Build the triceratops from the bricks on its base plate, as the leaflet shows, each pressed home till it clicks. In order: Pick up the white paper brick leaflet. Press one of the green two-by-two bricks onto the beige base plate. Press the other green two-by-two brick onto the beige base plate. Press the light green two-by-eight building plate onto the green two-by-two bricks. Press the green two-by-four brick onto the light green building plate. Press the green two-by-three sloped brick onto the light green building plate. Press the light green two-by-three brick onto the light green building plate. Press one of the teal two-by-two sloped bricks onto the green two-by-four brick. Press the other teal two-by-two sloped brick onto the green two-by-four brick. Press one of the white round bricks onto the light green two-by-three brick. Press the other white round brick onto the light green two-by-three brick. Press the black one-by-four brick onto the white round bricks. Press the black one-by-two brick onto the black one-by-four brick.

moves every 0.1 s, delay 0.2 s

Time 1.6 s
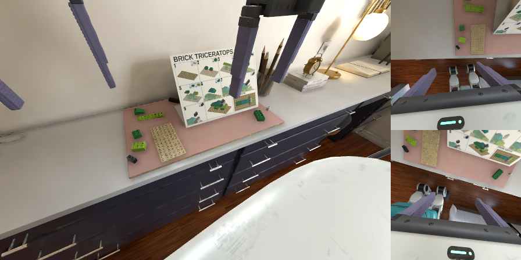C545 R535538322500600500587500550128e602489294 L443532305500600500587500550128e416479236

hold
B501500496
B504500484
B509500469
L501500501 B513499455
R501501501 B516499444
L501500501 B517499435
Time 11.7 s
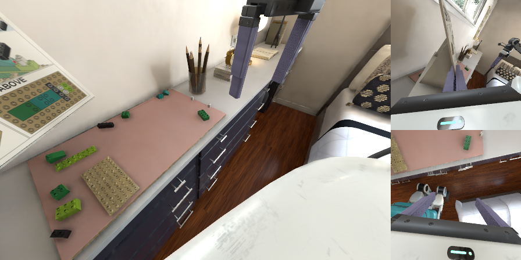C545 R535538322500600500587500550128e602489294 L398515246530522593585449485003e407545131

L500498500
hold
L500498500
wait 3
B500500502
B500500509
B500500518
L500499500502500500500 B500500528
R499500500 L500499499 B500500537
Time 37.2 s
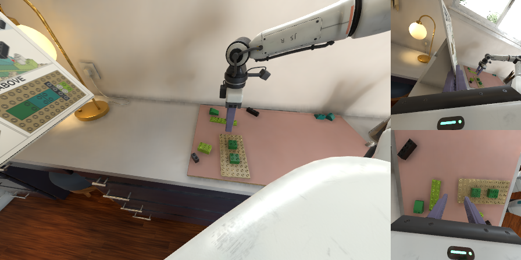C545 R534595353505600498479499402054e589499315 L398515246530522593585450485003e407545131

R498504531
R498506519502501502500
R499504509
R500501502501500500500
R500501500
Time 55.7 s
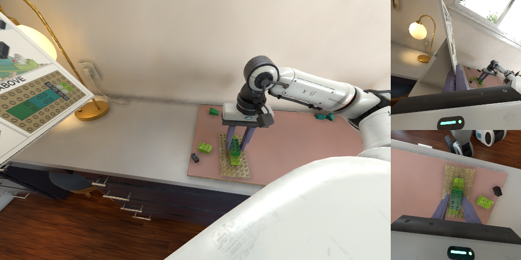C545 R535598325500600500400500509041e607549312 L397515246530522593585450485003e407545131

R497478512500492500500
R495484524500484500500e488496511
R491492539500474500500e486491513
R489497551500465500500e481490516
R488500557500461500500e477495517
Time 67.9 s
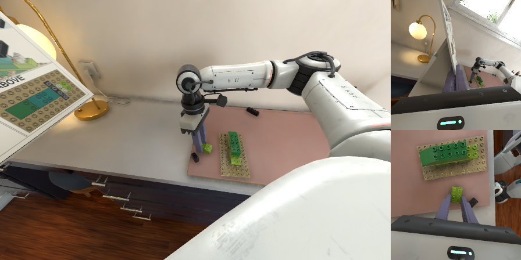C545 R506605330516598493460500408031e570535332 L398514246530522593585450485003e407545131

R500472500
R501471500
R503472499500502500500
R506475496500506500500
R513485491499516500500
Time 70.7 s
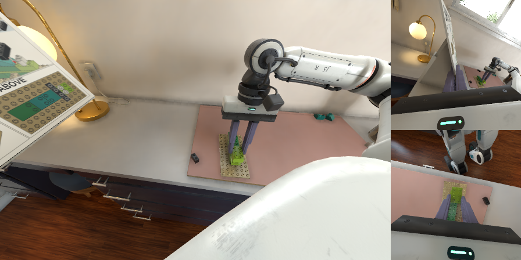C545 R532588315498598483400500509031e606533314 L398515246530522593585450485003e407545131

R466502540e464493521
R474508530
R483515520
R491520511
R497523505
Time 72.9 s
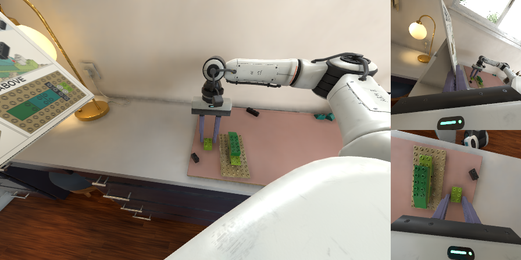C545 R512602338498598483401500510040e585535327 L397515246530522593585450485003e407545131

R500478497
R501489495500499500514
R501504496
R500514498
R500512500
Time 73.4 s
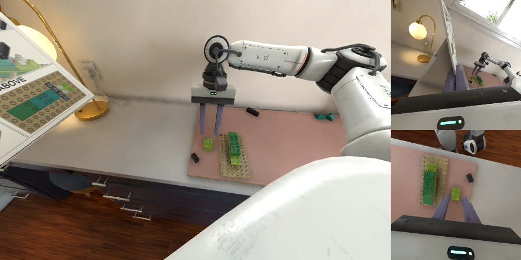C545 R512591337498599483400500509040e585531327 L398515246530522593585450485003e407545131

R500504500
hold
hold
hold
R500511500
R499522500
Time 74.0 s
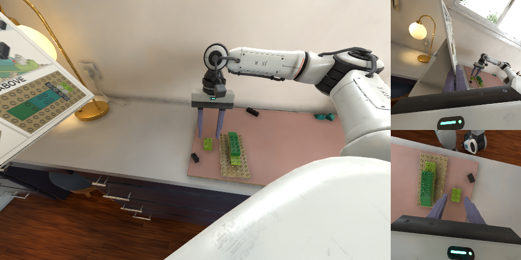C545 R512595336498598483400500509054e586533327 L398515246530522593585450485003e407545131

R499525500e498506501
R500520500500500500460e500502500
R500511501500500500460e501503500
R500503501500500500460e500501500
hold
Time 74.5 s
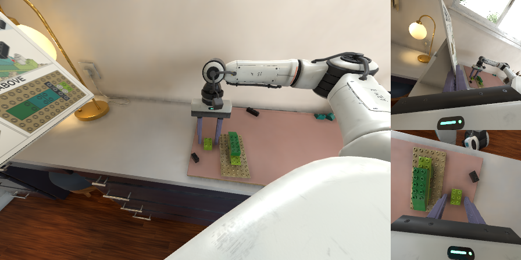C545 R512605336499598482400500509054e585534327 L398515246530522593585450485003e407545131

R500499499500500500460
R500500499500500500490
R500498500500500500490
R500488500500500500490
R500476500
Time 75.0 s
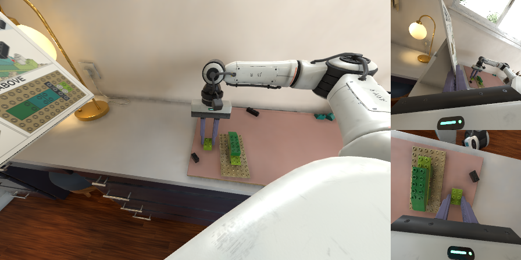C545 R512605336499598482400500509031e585535327 L397515246530522593585450485003e407545131

R500469500
R501468499
R506472493
R514478485500500500500
R526487472
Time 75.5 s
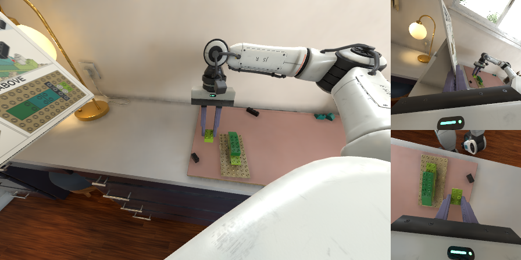C545 R512591336498598483400500509031e585531327 L398515246530522593585450485003e407545131

R536496462
R538501459
R534503462
R524507473
R514511485
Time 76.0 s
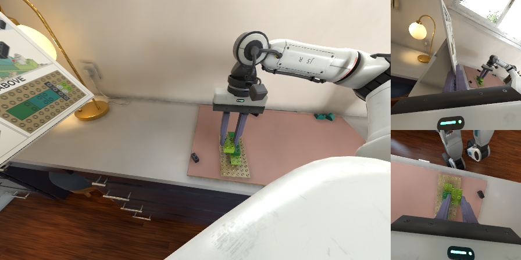C545 R526587320498599484400499509031e601531317 L397515246530522593585450485003e407545131

R506508493
R501503498
R500501500500501500500
hold
hold
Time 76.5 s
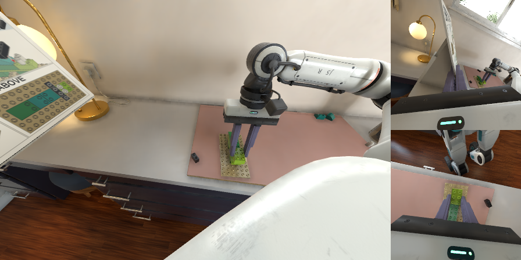C545 R534590312498598483400500509031e608534311 L398515246530522593585450485003e407545131

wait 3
R501502500
R501507500
R500512500
R500511500
R500508501
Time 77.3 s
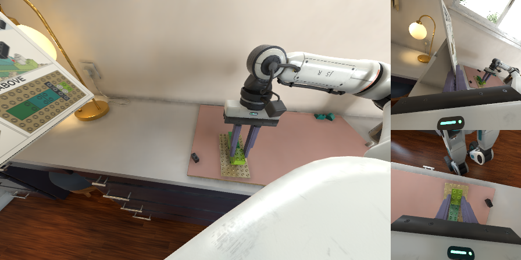C545 R534592312498598483401500510031e609534311 L398515246530522593585450485003e407545131

R500506501
R500505501
R501503500
R501501500
R501501501
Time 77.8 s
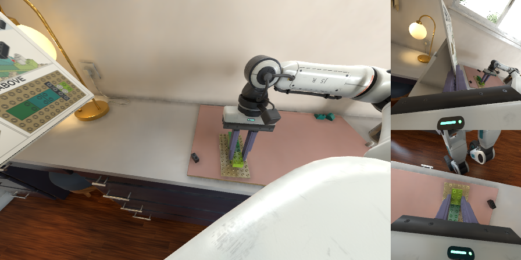C545 R534596313498598483401500510031e609535311 L398515246530522593585450485003e407545131

R500501502
R498501501
R498501499
R499501498
R501502497
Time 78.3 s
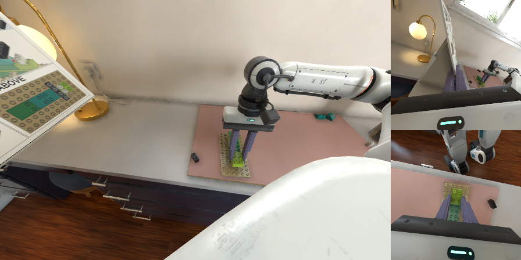C545 R534597313498598483401500510031e609535311 L398515246530522593585450485003e407545131

R502502498
R503503499
R501506500
R500508500
R500509500
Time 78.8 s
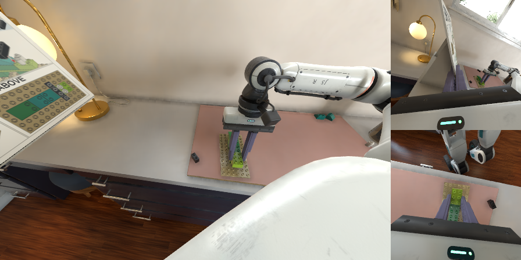C545 R534597313498599483401499510031e609535310 L398515246530522593585450485003e407545131

R500510500
R500511500
hold
hold
R501506500
R501501500500500500510
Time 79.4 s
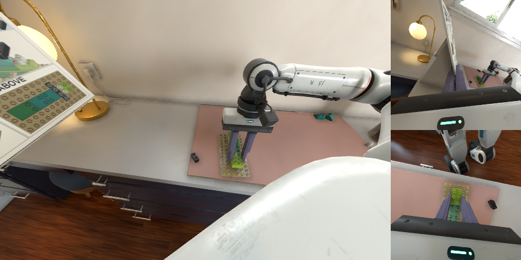C545 R534598313498598483401500510031e609536311 L398515246530522593585450485003e407545132

hold
R500500500
hold
hold
hold
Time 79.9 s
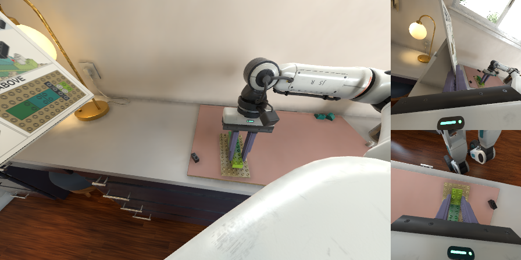C545 R534597313498598483401500510034e609535311 L398515246530522593585450485003e407545131

R500498499
R500488500e501494499
R502478501500499500540
R512477505501497500540
R524482511501495499540
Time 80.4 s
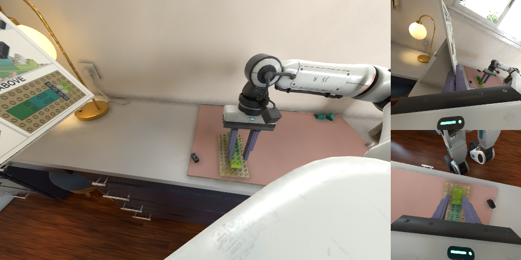C545 R534594313498598483400500510051e609535311 L398515246530522593585450485003e407545131

R540490518502492499540
R551497524503490499540
R556500526504489499539
R557501526504488498500
R557501526504488498500
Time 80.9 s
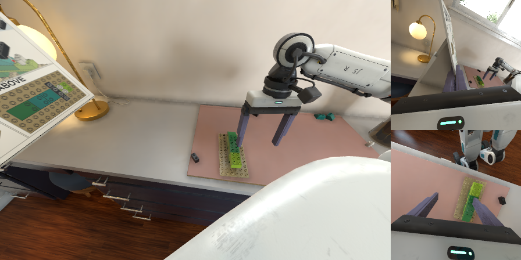C545 R553587322501599486400500496120e617536300 L397515246530522593585450485003e407545131

R557501527504489498500e512509472
R557501527504489499500e510509476
R556501527504488499500
R557500526504488498500
R557500527504488499500
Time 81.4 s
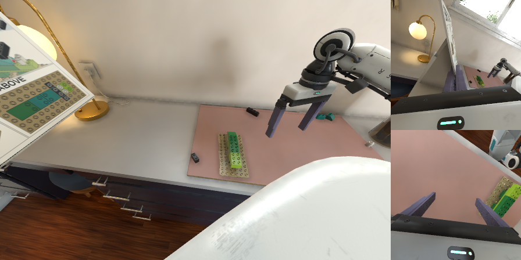C545 R584588336504600494403502474128e626540284 L397515246530522593585450485003e407545131

R556501527504488499500
R556501527505489499500
R556500527505489499500
R556500528505488500500
R556500529505488500500
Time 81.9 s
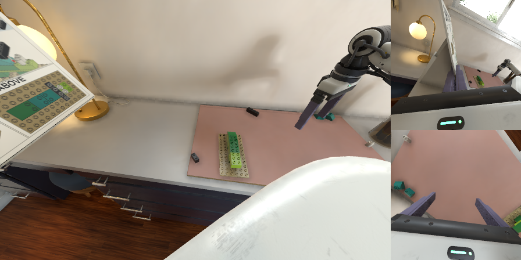C545 R615588349504600501411504454128e628540278 L398515246530522593585450485003e407545131

R556500528504489499500
R553500526504489499500
R549500525504490500500
R543503522504491500500
R535507518503492499500
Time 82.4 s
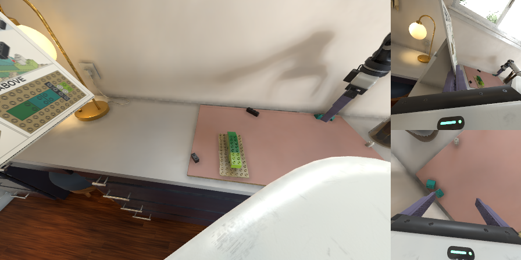C545 R645588363501600508423506436128e625538286 L398515246530522593585450485003e407545131

R527510515503494498500
R516515510
R508516505
R504509502
hold
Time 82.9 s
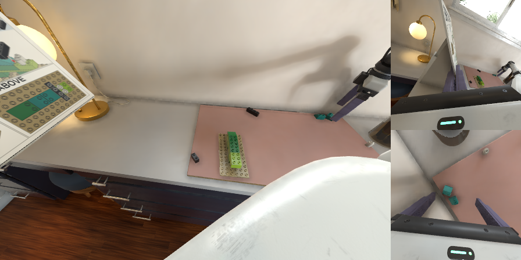C545 R659592370499599512430508429128e617536301 L397515246530522593585450485003e407545131

R500500501
hold
hold
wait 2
R497512498499501502500
R495523496497502503500
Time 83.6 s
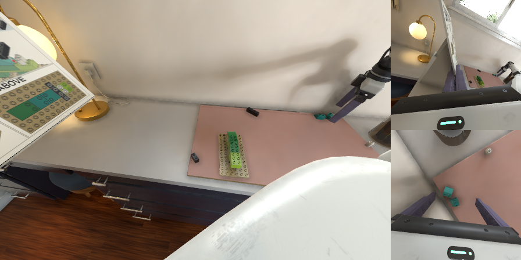C545 R660595370500599512430509429128e617536301 L398515246530522593585450485003e407545131

R497525497
R498520499
R497512496499500502500
R493505494498500503500
R492502493498500502500
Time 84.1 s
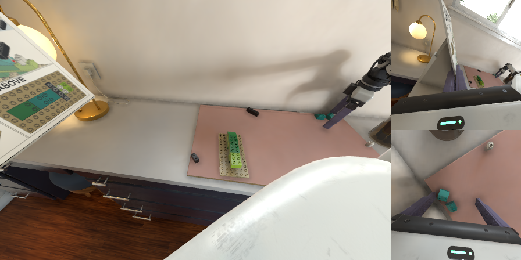C545 R658605369498600510429505430128e617537301 L398515246530522593585450485003e407545131

R494501493498500502460
R497501496498500502460
R498501499499500501460
hold
R501500499500500500460
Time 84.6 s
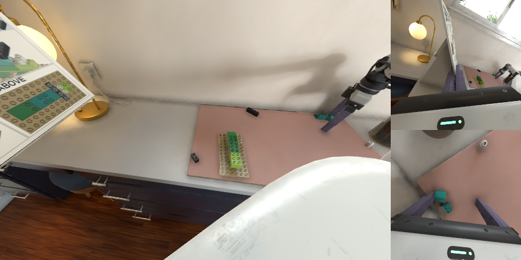C545 R655606366494600506429500430128e618538300 L398515246530522593585450485003e407545131

R500500500500500500460
R499500501500500500460
R500500500500500500460
R500500500501500500460
R501500500500500500490
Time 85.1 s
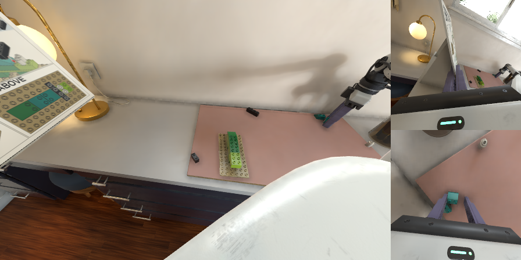C545 R655606366494600506429499430044e618538300 L398515246530522593585450485003e407545131

R501498500500500500490
R499488501500500500490
R500476499
R500470500
R499470500500499500500
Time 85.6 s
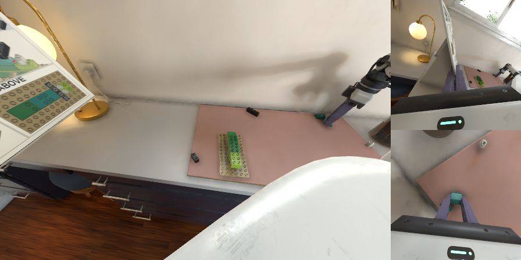C545 R655604366494600506429500430031e618537299 L398515246530522593585450485003e407545131

R492473497500495500500
R483477494500491499500
R470486490500484500500e516503475
R459496487500478501500e515506472 Le501504500
R451500483499474501500e513506473
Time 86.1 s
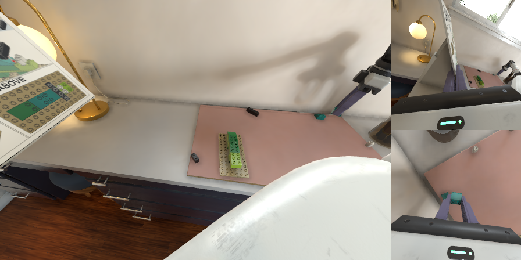C545 R652589365494600506434501425031e620536296 L398515246530522593585450485003e407545131

R444500481499471501500e509504477
R442500480499469501500e506503482
R441500480499468502500e504503488
R441500481499468502500e502502493
R441501481499468502500e500502499
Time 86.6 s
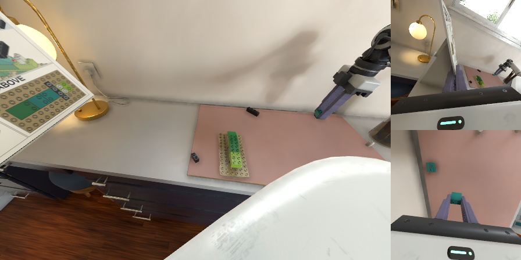C545 R625587356493600503478501402031e627538282 L397515246530522593585450485003e407545132

R441500481499468502500e499500504
R441500481499468501500e497499509
R441500481499467501500e495499514
R441500481499467501500
R441499481499468501500
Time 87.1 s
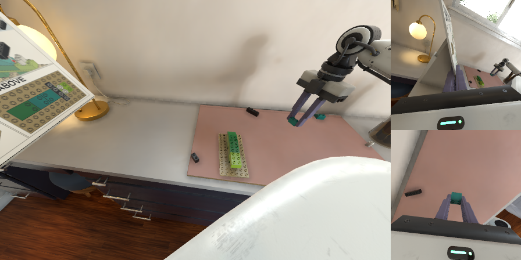C545 R592587346493600497537500407031e627539281 L398515246530522593585450485003e407545131

R441499481499468501500
R441500481499468501500
R441500482500468501500
R444500483500469501500
R449501484499471501500e472493534
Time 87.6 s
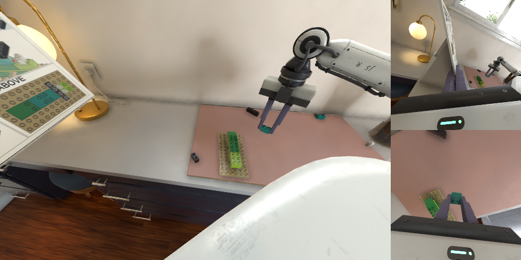C545 R564587337496600493580499441031e621537295 L398515246530522593585450485003e407545131

R460504487499478501500
R475507492500487501500
R488508496
R496504498500499501500
R499501499
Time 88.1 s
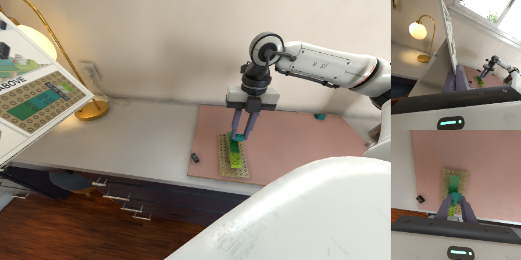C545 R537589328500600492599499489031e608534312 L398515246530522593585450485003e407545131

R500500500
hold
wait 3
R498501501
R497502501
R498503501
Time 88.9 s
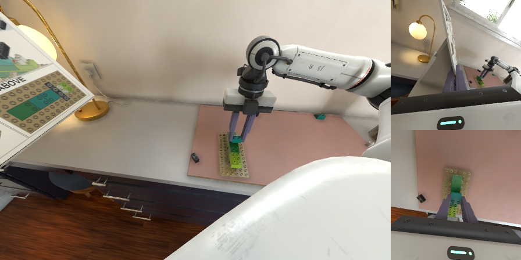C545 R535590328499600492599500489031e607534312 L398515246530522593585450485003e407545131

R499503501
R500504500
R500505500
R500504501
hold
